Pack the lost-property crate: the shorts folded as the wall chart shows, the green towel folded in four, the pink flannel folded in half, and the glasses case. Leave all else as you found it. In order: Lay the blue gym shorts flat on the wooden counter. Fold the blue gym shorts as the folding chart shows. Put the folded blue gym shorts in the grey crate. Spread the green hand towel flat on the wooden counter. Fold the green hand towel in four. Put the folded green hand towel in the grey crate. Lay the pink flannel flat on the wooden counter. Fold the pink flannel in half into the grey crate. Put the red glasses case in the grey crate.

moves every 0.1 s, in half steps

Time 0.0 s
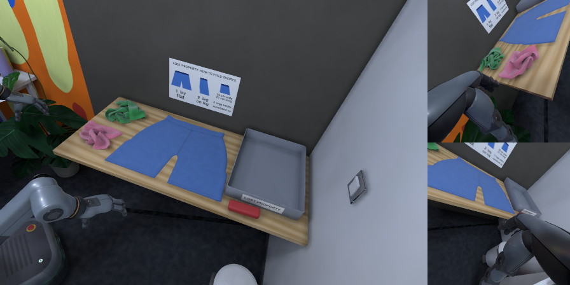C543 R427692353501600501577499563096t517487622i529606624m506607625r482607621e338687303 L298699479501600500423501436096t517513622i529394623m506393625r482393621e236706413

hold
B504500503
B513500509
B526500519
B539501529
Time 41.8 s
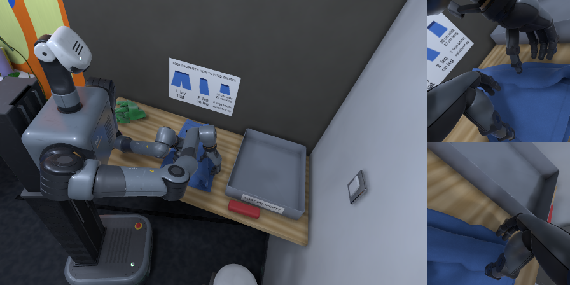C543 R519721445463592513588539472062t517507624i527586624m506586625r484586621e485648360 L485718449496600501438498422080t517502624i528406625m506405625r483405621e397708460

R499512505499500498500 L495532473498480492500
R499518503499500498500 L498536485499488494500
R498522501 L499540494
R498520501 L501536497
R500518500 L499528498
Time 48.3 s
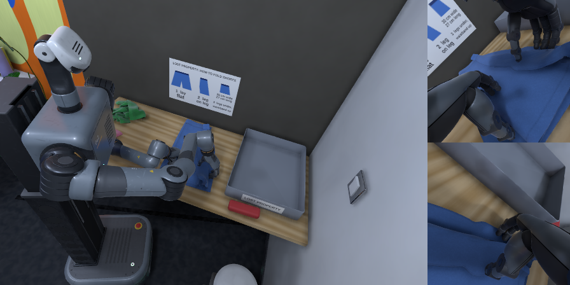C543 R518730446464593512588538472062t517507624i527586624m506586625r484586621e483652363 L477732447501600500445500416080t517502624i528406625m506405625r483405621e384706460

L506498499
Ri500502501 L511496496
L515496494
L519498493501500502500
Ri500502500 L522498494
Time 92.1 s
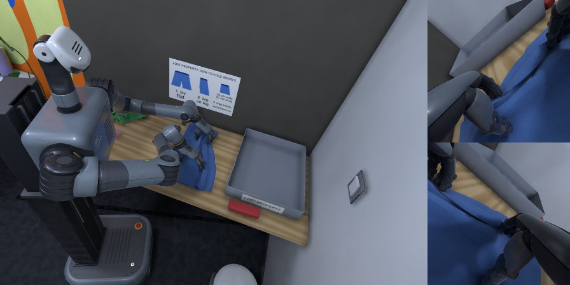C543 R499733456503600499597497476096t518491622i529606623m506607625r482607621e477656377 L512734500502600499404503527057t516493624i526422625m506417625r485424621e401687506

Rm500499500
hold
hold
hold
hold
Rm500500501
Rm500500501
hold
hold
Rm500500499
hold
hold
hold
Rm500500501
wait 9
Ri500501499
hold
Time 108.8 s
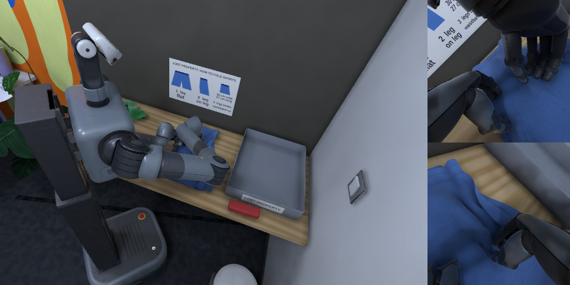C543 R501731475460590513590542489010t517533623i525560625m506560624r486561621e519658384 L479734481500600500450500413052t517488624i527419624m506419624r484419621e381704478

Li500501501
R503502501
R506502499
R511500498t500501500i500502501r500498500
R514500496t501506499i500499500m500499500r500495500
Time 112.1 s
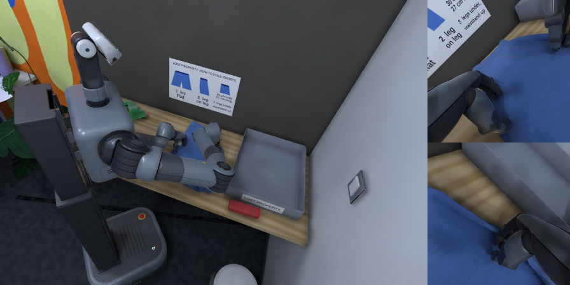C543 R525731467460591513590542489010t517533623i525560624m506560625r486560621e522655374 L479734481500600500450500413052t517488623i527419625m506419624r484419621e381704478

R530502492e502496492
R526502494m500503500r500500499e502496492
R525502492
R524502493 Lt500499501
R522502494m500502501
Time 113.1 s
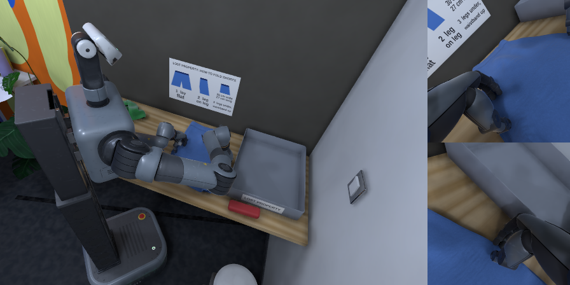C543 R536732463460591513590542489012t517533623i525560624m506562625r486560621e523653371 L479734481500600500450500413052t517487624i527419624m506419625r484419621e381705478

R512500497
R511494498 Li500501501
R511490498
R508482498
R508478498
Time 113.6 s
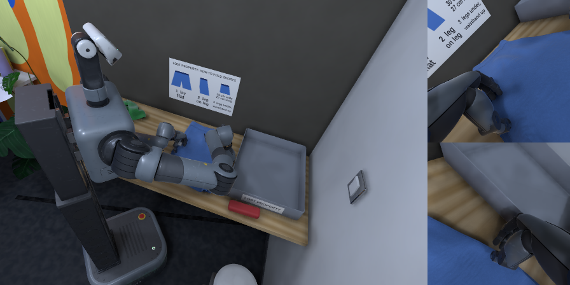C543 R539729462460591513590542489011t517533623i525560625m506560624r486560621e524652371 L479734481500600500450500413052t517488623i527419625m506419625r484419621e381704478

R506476499 Lm500499500
R504478500
R503484501
R503490501
R503494501
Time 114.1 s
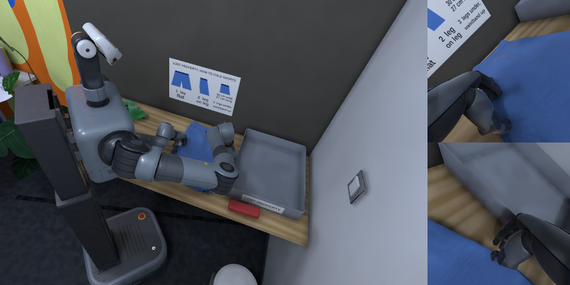C543 R540724462460591513590542489011t517533623i525560625m506560624r486560621e524650369 L479734481500600500450500413052t517488623i527419625m506419624r484419621e381704478

hold
hold
Rt500498500i500502500m500502500r500502500
R498500501502496499500t500493500i501507500m500507500r499508500 Lt500499501
R497500502502492496500t500488500i501512500m500512500r499513500
R496498500503486494500t500484500i501516500m500516500r499511500
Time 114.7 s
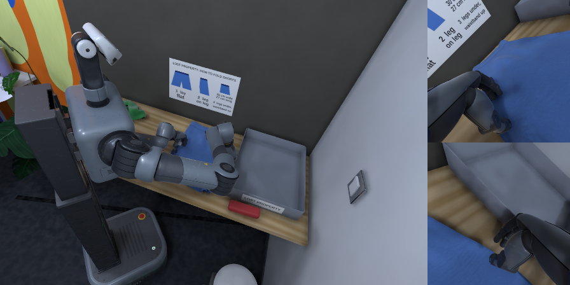C543 R539724462461591513591540493029t517524623i526570625m506570624r485570621e524649369 L479734481500600500450500413052t517487624i527419625m506419624r484419621e381704478

R494496501504482491500t500482500i502517500m500517500r499513500e503490494
R492496502505478488500i501512500m500513500r499513500
R492496502505474488500
R490498503505472488500t500497500r499507499 Lt501500500
R490498503505472488500i500501500
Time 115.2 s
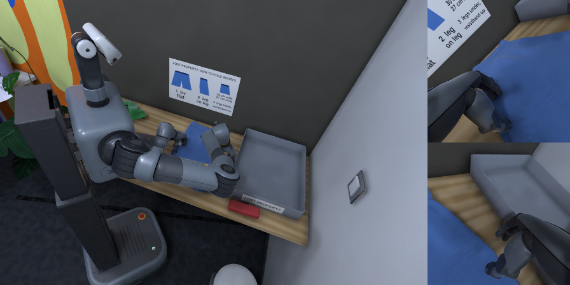C543 R537723463469595508594530516059t517509623i527584625m506585624r484585621e525648366 L479734481500600500450500413052t517487624i527419625m506419624r484419621e381705478

R492498502505474488500r500501500
R492498502506474487500
R490500503507472489500
R492500502506472490500
R492500502505474488500 Lt501500499
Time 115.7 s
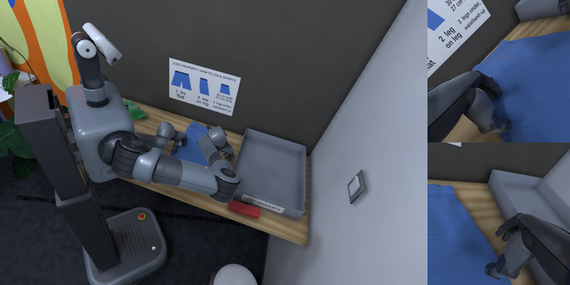C543 R535722463478597506589517541060t517508623i527585625m506585624r484586621e525648361 L479734481500600500450500413052t517487624i527419625m506419624r484419621e381705478

R492500502503474489500e500494488
R489500502502472492500e501490490 Lm500499501
R490500503503470494500e501490495 Li500499500
R490502503500470493500
R492502502500470493500
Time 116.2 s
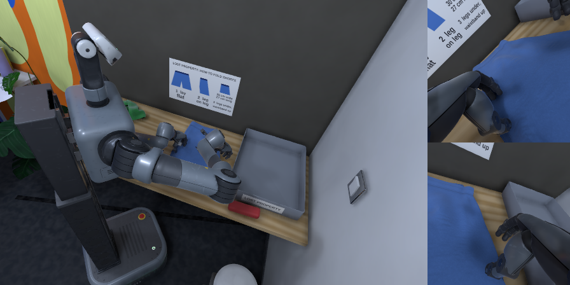C543 R533722464484599503578510562060t517508623i527585625m506585624r484586621e525646359 L479734481500600500450500413052t517488623i527419625m506419625r484419621e381704478

R490502503500472493500
R490504503501472495500 Li500500499
R490504503501470495500 Lt500499501i500500499m500499500
R490504503502470492500 Li500501500
R490504503502470492500 Li500500501
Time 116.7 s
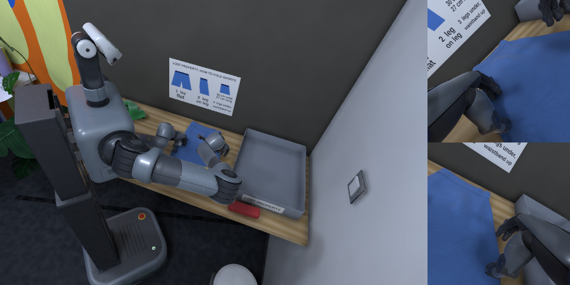C543 R530723464492600501556504583060t517508623i527585625m506585624r484586621e525644358 L479734481500600500450500413052t517487624i527419624m506419625r484419621e381704478

R492508502500472493500
R494508501500472493500
R495508503501470495500e503484505
R497508502501470495500
R497510502500472493500
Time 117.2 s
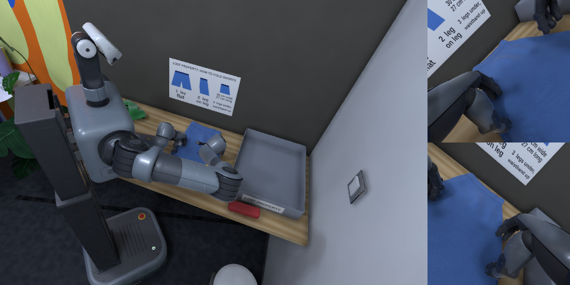C543 R528725465498600500531500595060t517508623i527585625m506585624r484586621e525642358 L479734481500600500450500413052t517487624i527419625m506419625r484419621e381704478

R498520501500482496500
R500528500501490497500
R500530500 Lt501500500
R500528500
R499518503
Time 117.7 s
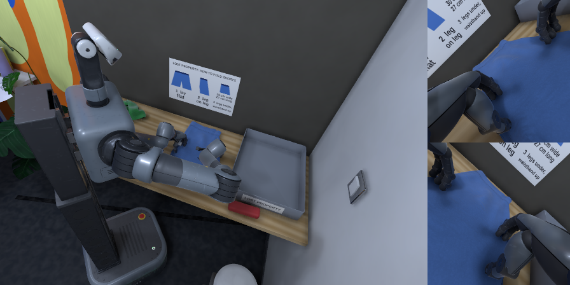C543 R528732464500600500524500597060t517508623i527585625m506585624r484586621e525645359 L479734481500600500450500413052t517487624i527419625m506419625r484419621e381704478

R501506502
hold
hold
R502502499
R500506500
R501508502
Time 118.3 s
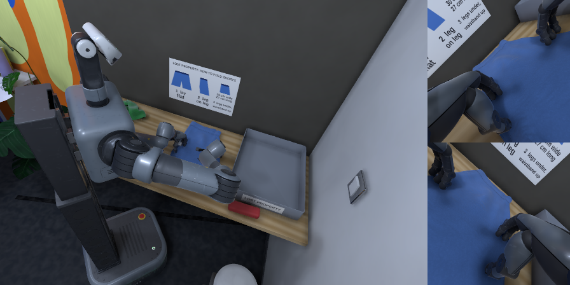C543 R528733465500600501525499597060t517508623i527585625m506585624r484586621e525646359 L479734481500600500450500413052t517487624i527419625m506419625r484419621e381704478

R501508502
R500510500 Li500501499
Lt501500499
Ri500501500m500500501
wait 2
R502508499498500501500t500501501 Lt500500501i500500501
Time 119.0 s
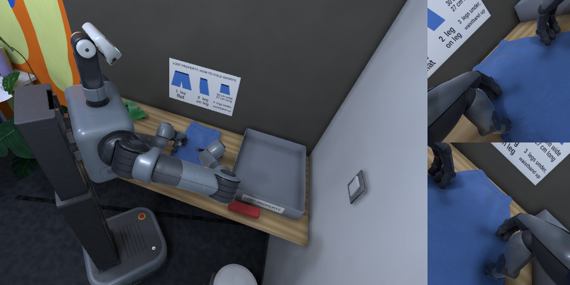C543 R528733465501600501525499597060t517508623i527584625m506585625r484586621e525647359 L479734481500600500450500413052t517488623i527419624m506419625r484419621e381704478

L500508500
hold
Rt500501500m500501500
hold
Rt500502500i500498500m500499500r500495500 Lm500501500
Rt500507500i500495500m500497500r501493500
Rt500510500i499493500m500496500 Lt500501500
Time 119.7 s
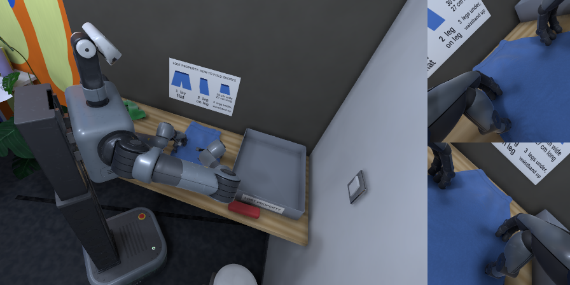C543 R528733465500600500524500597057t517509624i527582625m506584624r484580621e525646360 L479734481500600500450500413052t517487624i527419625m506419625r484419621e381704478

Rt501519498i499488499m500493499r500496500 Lt500495500i500505500m500505500r500505500
Rt503533493i499481497m500489498r500496500
Rt504538488i498477495m500485497r501494500 Li500505500m500505500r500505500
Rt503531489i498479495m500485498r501491500 Lt500496500i499505500m500505500r500505500
R500506500t502519492i499484496m500487498r501489500 L498508501t500496500i499505500m500505500r500505500
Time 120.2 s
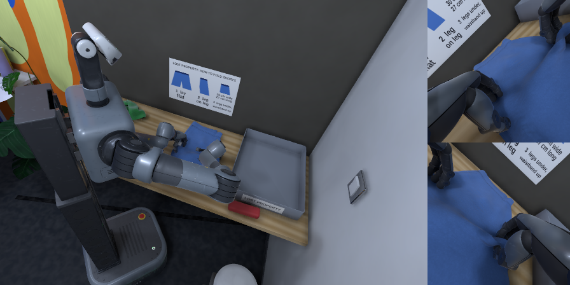C543 R528733465500600500524500597005t519544617i525563622m506567622r485571621e525646360 L479734481500600500450500413044t516485624i526424625m506425625r485426621e381704478

R501508497i499484495m500489498r501490500 Lt500495500i499506500m500505500r500505500
Rt502516493i499482495m500489498r501492500 Lt500495500i499506500m500505500r500505500
R501510497t502518492i498481494m500488497r501494500 Lt500495500i499507500m500505500r500505500
Rt502519491m500488497r500495500 Lt500494500i499507500m500505500r501506500
Rt502521490i498480492m500487496r500495499 Li499508499m500505500r501506500
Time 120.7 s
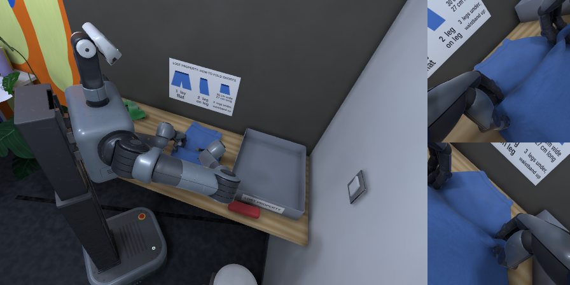C543 R528733465501600501524499597003t519543619i525561624m506564624r486560621e525647359 L479734481501600500450500413034t516481624i526430626m506432625r486433621e381704478

Ri498479492m500487496 L500508500t500493500i499509499m500505500r501506500
Rt502522489m500487495r500497500 Lt500493500i499508499m500505500r501506500
Rt503523488i498478491m500486495r500497500 Lt500493500i499507500m500505500r501506500
Rt503524488i498477491 Lt501492500i499506500m500506500r501506499
R501510495m500486495 Lt501491499i499507499m500506499r501506499
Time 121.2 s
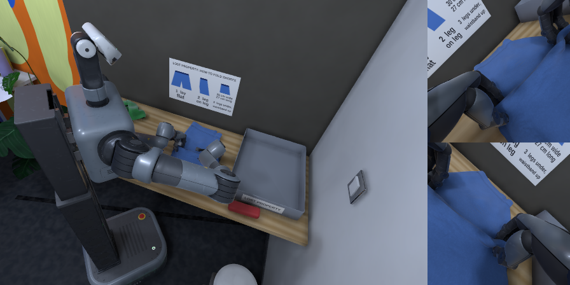C543 R528733465501600501524499597002t519543619i525561624m506562625r487556621e525647359 L479734481500600500450500413023t516477625i525438626m506438625r486441621e381704478

Ri498477490r500498500 Lt501490499i499509499m500506499r501506500
Rt503525487i498476490m500486494r500498500 L498508501t500496499i499508499m500506499
R501512497t503526487m500485494r500498500 Li500502499r500505500
Li500501499m500506500r501506499
Ri498476489r500498500 Lm500506500
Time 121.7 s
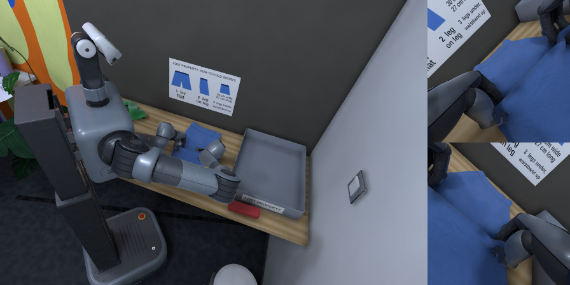C543 R528732465501600501524499597002t519542620i525560625m506561625r487554621e525647360 L479734481501600500450500413015t517474624i524442625m506444626r487450621e381704478

R501512495t503527486i498475489 Lm500504499
Rm500485493 Lt501481496i499510497m500505497r500499500
R501510495r500498499 Lt503467489i499518493m500509495r500499500
Lt505459481i498523489m500512494
Lt505463481i498522489m500512494r500501500
Rt503527485 L499508503r500502500
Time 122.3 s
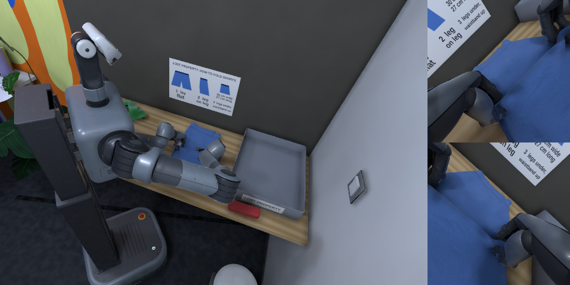C543 R528732465500600501524499597002t519542620i525561625m506561625r487552621e525646359 L479734481500600500450500413003t517465623i524446624m506447624r487451621e381704478

Lt505464481i498523489m500512494
Lm500513494
R502512496 Lt505463481
Li498524489m500513494
L498510501t505462481
Lm500514493
L498510501t505461480i498524488
hold
Li498524488m500514493
R502510496 L498508501
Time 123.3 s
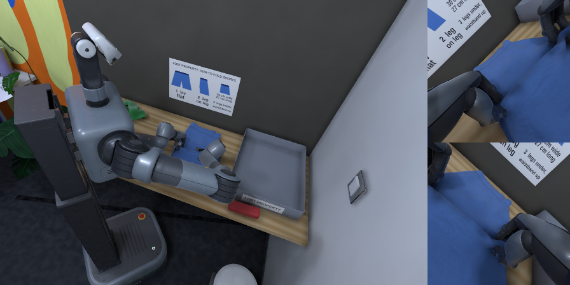C543 R528732465500600501524499597002t519542620i525561625m506561625r487552621e525646359 L479733481501600500450500413002t517466623i524448625m506448625r487452621e381704478

R502506496 L498504501
R502500496 L498500501t506460480i498525488
R501494497 L498492501
R501486497 L497484499
R501478497t503528485 L497478499t506459479m500515492
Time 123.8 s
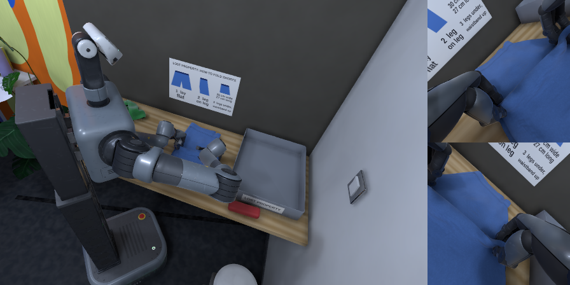C543 R528730465500600500525500597001t519542620i525561625m506559625r487552621e525645359 L479731481500600500450500413001t517466624i524448625m506449625r487451621e381705477

R502474499 L500476500i498525487
R500474500i498474488 L500474500
R500476500 L500474500
R501476502m500486493r500499500 L498474501
R501474502 L499474498
